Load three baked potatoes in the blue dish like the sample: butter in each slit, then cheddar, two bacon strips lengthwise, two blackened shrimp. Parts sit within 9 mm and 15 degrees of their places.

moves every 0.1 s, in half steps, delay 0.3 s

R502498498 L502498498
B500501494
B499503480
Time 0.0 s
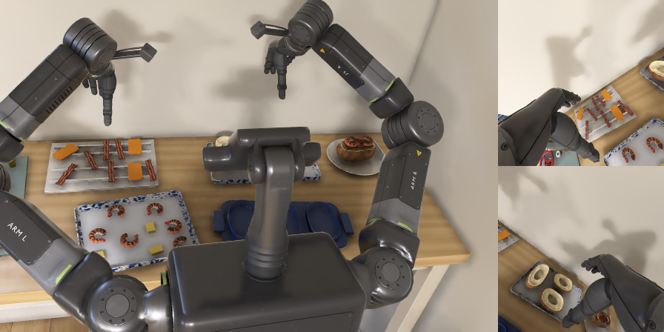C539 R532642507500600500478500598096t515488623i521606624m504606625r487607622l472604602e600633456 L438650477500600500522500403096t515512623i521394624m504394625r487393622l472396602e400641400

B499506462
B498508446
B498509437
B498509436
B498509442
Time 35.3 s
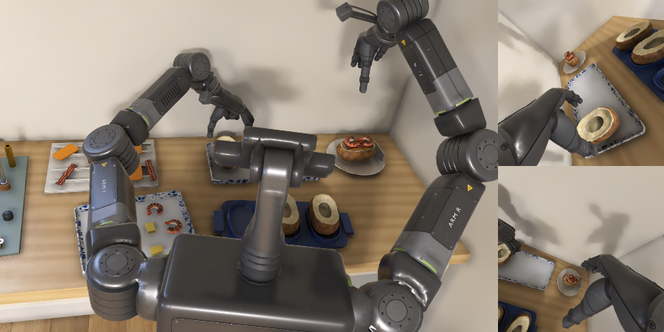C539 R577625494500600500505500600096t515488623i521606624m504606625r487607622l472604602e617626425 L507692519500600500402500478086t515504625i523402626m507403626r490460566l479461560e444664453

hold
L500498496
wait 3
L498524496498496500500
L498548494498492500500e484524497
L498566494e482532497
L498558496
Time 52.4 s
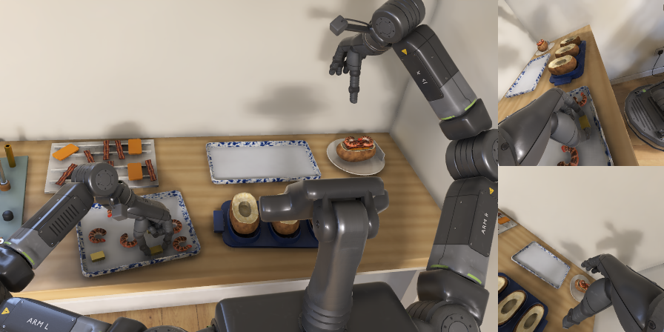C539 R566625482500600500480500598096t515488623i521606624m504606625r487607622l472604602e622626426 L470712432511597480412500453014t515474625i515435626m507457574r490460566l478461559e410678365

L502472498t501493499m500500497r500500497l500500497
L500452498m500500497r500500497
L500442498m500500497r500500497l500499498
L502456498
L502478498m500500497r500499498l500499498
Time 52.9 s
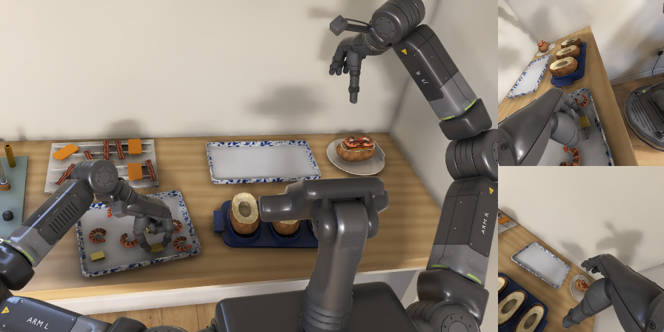C539 R566625482500600500480500598096t515488623i521606624m504606625r487607622l472604602e622626426 L470709432511597480412500453012t515473624i515435625m507456570r490460562l479461556e410678365

hold
hold
Lm500499498r500499499l500499499
L510492501500496502500e500490504
L526480506500488502500
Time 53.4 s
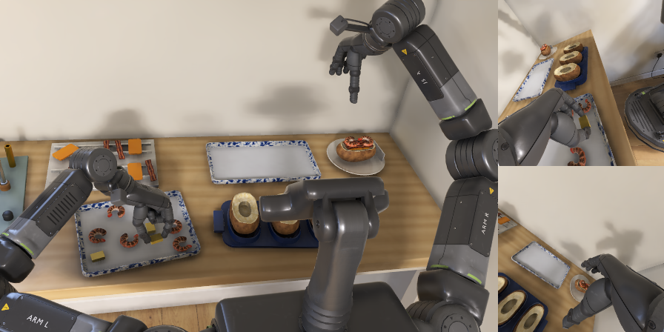C539 R566625482500600500480500598096t515488623i521606624m504606625r487607622l472604602e622626426 L470702432511597480412500453012t515473624i515435625m507456566r490459559l478459553e410675366

L549470514500478500500
L575468520502472500500r499499499
L596470528502468500500
L610474531502466500500
L614480533500466500500e537480569
L616484533500466500500e544476574
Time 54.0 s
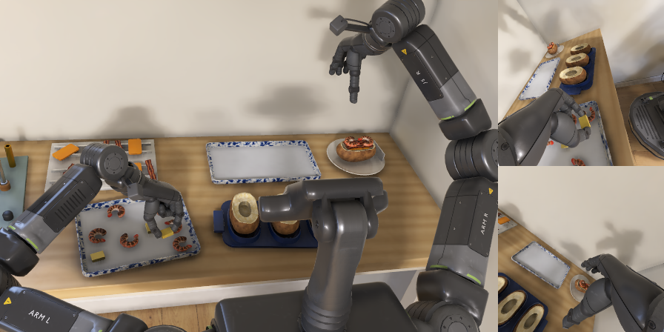C539 R565625482500600500480500598096t515488623i521606624m504606625r487607622l472604602e622626426 L480698435513597481419499441013t515473624i515435625m507455564r490458558l478458552e412672372

L616486533500466500500e552474578
L618488533502466498500e560476579
L616490533502464498500
L618490533502464500500
L616494533500464500500
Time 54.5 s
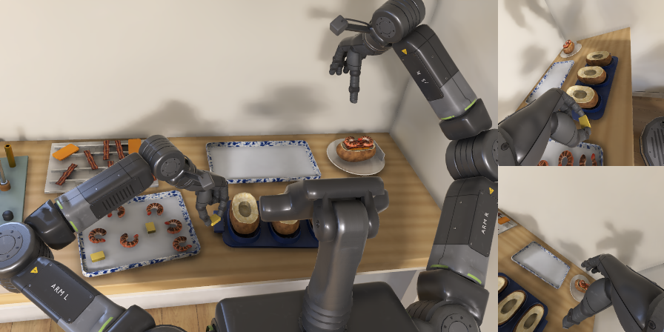C539 R566625482500600500480500598096t515488623i521606624m504606625r487607622l472604602e622627426 L507694444517597485438499422013t515473624i515435625m507455564r490458557l478458552e423667390

L618496533500466500500
L616500533500466500500
L616502533502466500500e614476561
L616506533502464498500e620480554
L614512531502464498500e625482544
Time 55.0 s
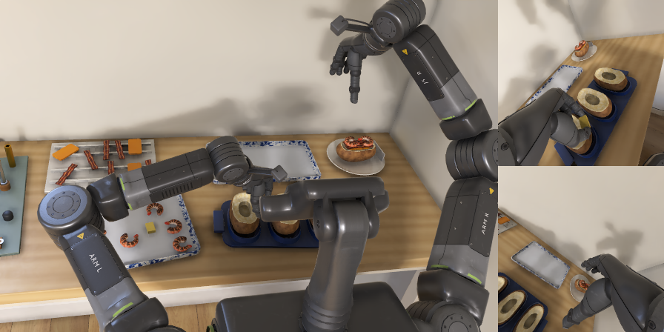C539 R566625482500600500480500598096t515488623i521606624m504606625r487607622l472604602e622626426 L534693453520598491462499408013t515473624i515435625m507455564r490458557l478458552e445662408

L608518529500466500500e628492536
L596522526500466500500e617490523
L575526520502468500500e599484514
L547526514502470500500e572482506
L524524506502478500500e544490501
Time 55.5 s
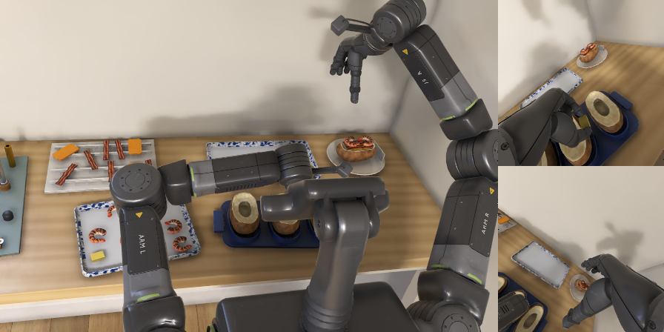C539 R566625482500600500480500598096t515488623i521606624m504606625r487607622l472604602e622626425 L559695460522598496486499401013t515473624i515435625m507455564r490458557l478458552e468658417

L508516501500486498500e520496500
Le508502501
L498506498500498500500
hold
hold
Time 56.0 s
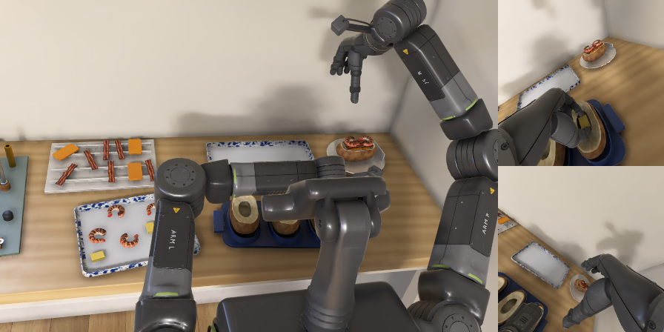C539 R566625482500600500480500598096t515488623i521606624m504606625r487607622l472604602e622626425 L570701464522598501507500400013t515473624i515435625m507455564r490458557l478458552e484655418

hold
Lt500496499i501505499
Lt500499500i500502500
Lt500501500i500499500
L498502496t500502500i500499500
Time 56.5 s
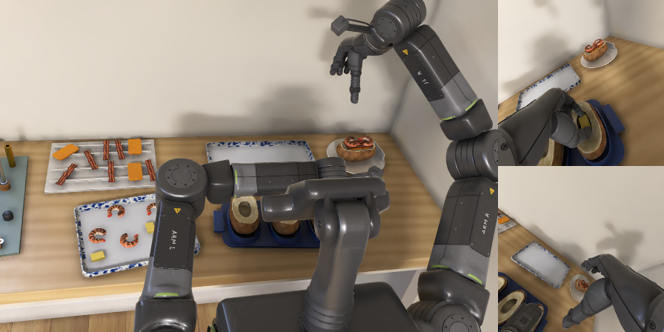C539 R566625482500600500480500598096t515488623i521606624m504606625r487607622l472604602e622626426 L570701464522598501508499400013t516473624i515435625m507455564r490458557l478458552e484655419

Lt500502500i500499500
Lt500503500i500498500
Lt499505500i500496499
Lt499506500
Lt499507501i500496500
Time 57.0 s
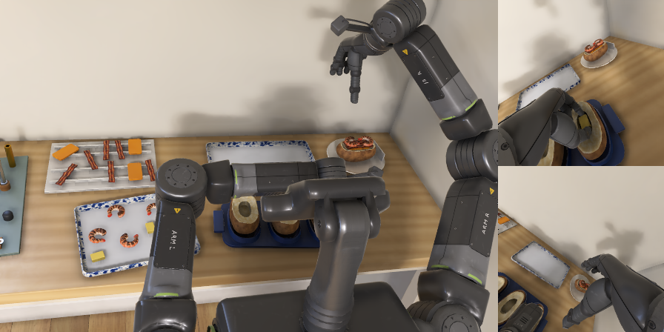C539 R566625482500600500480500598096t515488623i521606624m504606625r487607622l472604602e622626426 L570701464522598501508500400015t516474624i515433626m507455564r490458557l478458552e484655419

Lt499507501i500496501
L498498496t500508501
L498486496t499508501
L492474495500502500500t499509501i499493500m500501502r500500502l500500502
L471466490500508502500t499505501i500496500m500501505l500502504
